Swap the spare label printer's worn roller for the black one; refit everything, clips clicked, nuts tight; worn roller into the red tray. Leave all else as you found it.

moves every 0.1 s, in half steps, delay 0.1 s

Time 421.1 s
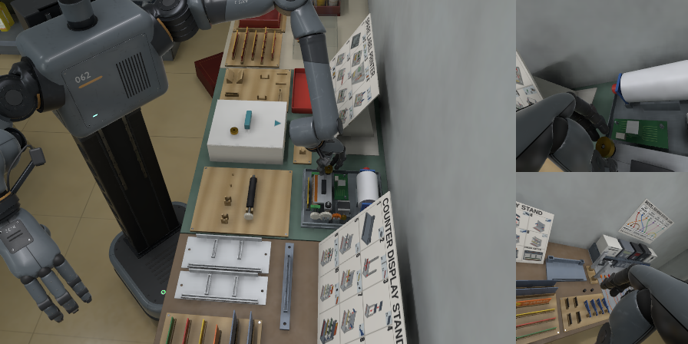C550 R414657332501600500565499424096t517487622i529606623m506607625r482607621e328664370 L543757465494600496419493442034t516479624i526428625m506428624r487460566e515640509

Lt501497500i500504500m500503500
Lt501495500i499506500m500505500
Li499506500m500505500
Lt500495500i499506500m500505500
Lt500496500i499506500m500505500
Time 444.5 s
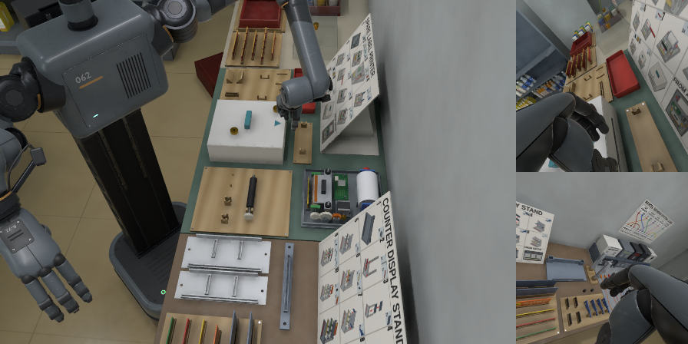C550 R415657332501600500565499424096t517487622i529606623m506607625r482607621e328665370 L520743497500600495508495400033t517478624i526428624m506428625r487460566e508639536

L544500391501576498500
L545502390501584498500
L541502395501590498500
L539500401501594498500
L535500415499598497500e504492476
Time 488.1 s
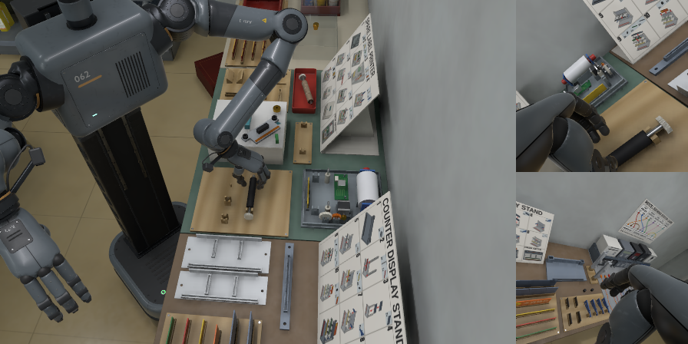C550 R414657332501600500565499424096t517487622i529606623m506607625r482607621e328664370 L484762454500600500400500510029t517476623i526430625m506431625r487460566e513670510

L498544499
L500522500
L499506502
hold
hold
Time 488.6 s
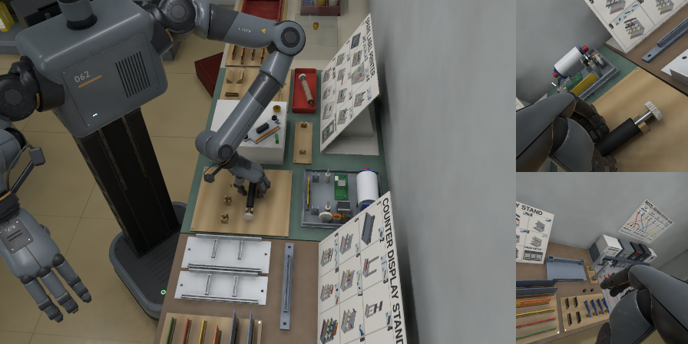C550 R414657332501600500565499424096t517487622i529606623m506607625r482607621e328664370 L484769454500600500400500510029t517476623i526430625m506430625r487460566e512674509

Lt500498500i500503500m500503500
Lt500496500i500505500m500505500
L500500500i500505500m500505500
Lt500496500i500505500m500505500
Li500505500m500505500
Lt500502500i499505500m500503500
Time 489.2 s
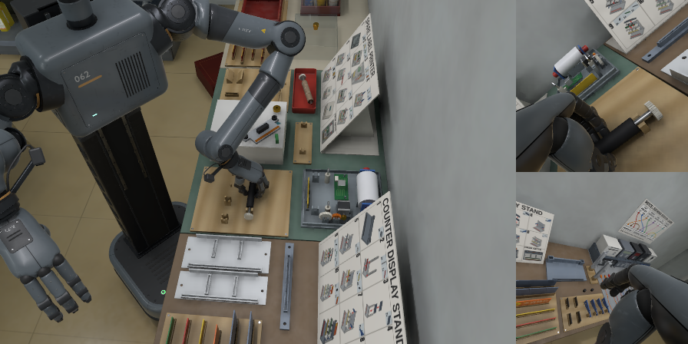C550 R414657332501600500565499424096t517487622i529606623m506607625r482607621e328664370 L484769454500600500400500510019t517472623i525436625m506436625r487460566e512674509

Lt500497499i500502499m500502499
Lt501488497i500504498m500505497r500499498
Lt502481495i499507497m500508496r500500497
Lt502481494i499509497r500500497
L500496500m500509496r500500497
L500478500r500500497
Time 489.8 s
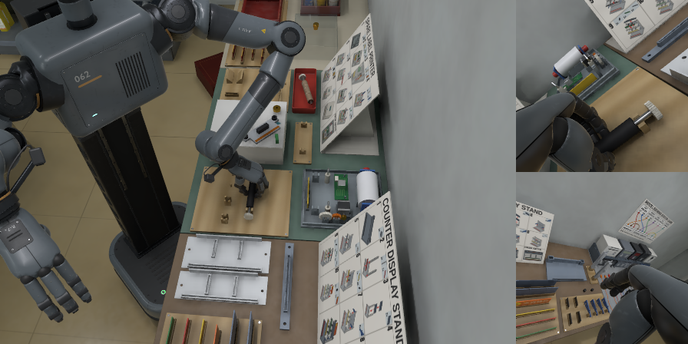C550 R414657332501600500565499424096t517487622i529606623m506607625r482607621e328664370 L484769454500600500400500510016t517471623i525437624m506437624r487460563e512674509

L500452500i499510497r500500497
L500426500t502482495r500500497
L506412499501500503500
L533426498503500514500m500509497r500499497
L566450497505500528500
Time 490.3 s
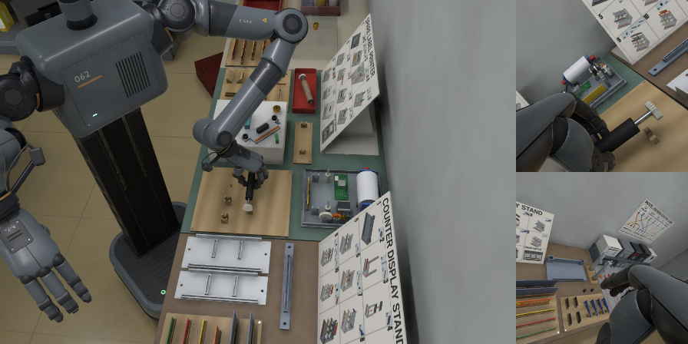C550 R414657332501600500565499424096t517487622i529606623m506607625r482607621e328664370 L485753454498600500401498510016t517471623i525438624m506438624r487459559e515660515

L596478496506500541500
L617494493505498549500i499509497r500499499
L625500492504498551500
L631500491504500551500
L629502492504500551500
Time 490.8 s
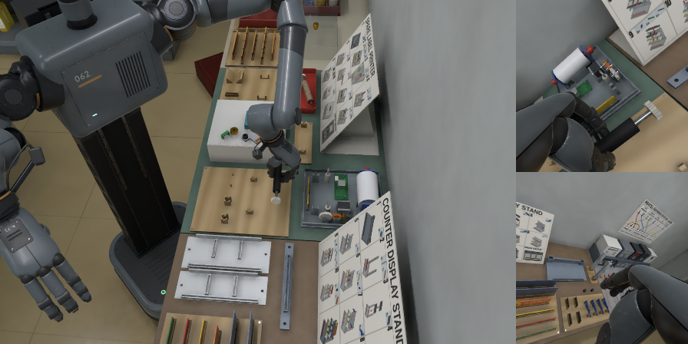C550 R415657333501600500565499424096t517487622i529606623m506607625r482607621e328664370 L511749452460591506409459508016t517471623i525438624m506438625r487458557e512648528

L622508492500498549500
L589528494499498536500
L553550498500500522500
L520560499
L504556501
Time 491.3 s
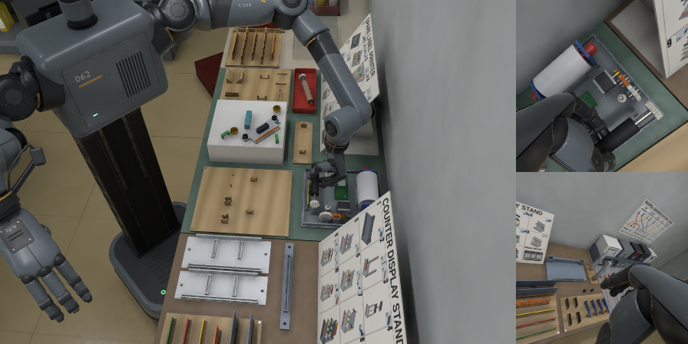C550 R415657332501600500565499424096t517487622i529606623m506607625r482607621e328664370 L533755451432573507428431507016t517471623i525438624m506438625r486458557e514660519

L499534502
hold
hold
hold
L498508499
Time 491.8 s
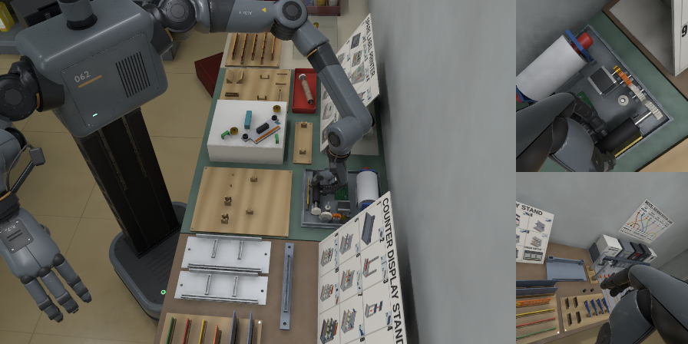C550 R415657332501600500565499424096t517487622i529606623m506607625r482607621e328664370 L534761451432573507427432507016t517471623i525438624m506438625r487458557e514662518

L498516499
L497520501500502500500
L499518502
L500516500
L500514500
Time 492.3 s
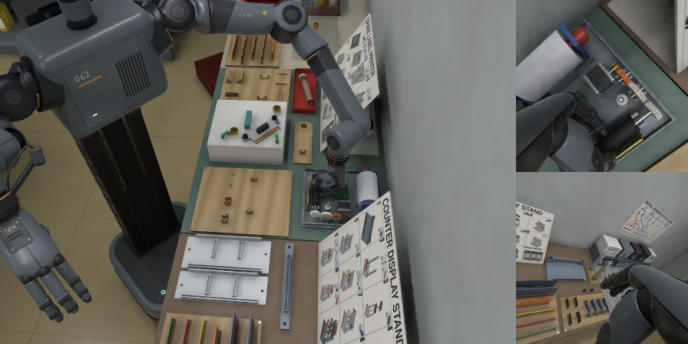C550 R415657332501600500565499424096t517487622i529606623m506607625r482607621e328664370 L533765451432573508427432507016t517471623i525438624m506438625r486458557e514665516

L500510500
hold
hold
hold
L499504502500500500500t501486496i500506498m500506497
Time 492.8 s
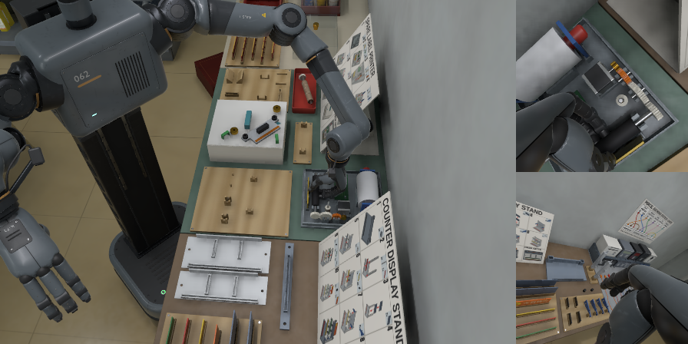C550 R414657332501600500565499424096t517487622i529606623m506607625r482607621e328664370 L533767451432573507427432507017t517472623i525438624m506438624r486458557e514666516

L499502502t500495499i500502499m500502499
Lt500501500i500499500m500499500
Lt500501500i500499500m500499500
Lt500501500i500498500m500498500
Lt500502500i500498500m500498500
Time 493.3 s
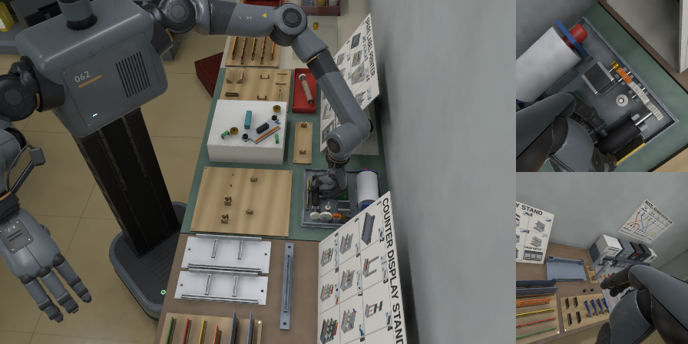C550 R415657332501600500565499424096t517487622i529606623m506607625r482607621e328664370 L533767451432573508427432507021t517474624i525436624m506436625r486458557e514666516

Lt500503500i500496500m500496500
L500496500t500503500
L511480498t500503500i500498500m500498500
L521464498t500501500m500498500r500501502
L518452498t500499500r500501505
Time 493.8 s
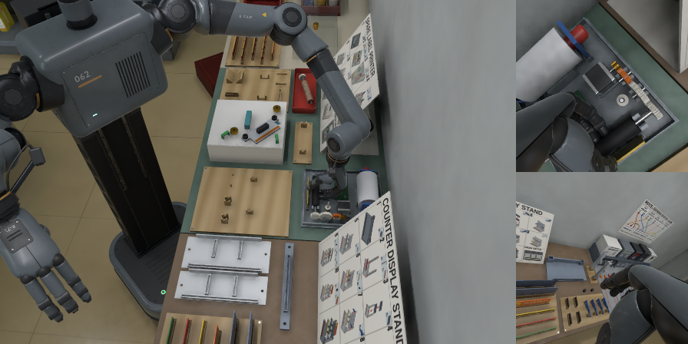C550 R414657332501600500565499424096t517487622i529606623m506607625r482607621e328664370 L535764451432573507427432507028t517477624i525432624m506432625r487458557e514664516

L508452498i500499500r500502506
L503468499r500501506
Lt500499500r500500505
hold
Lr500500502
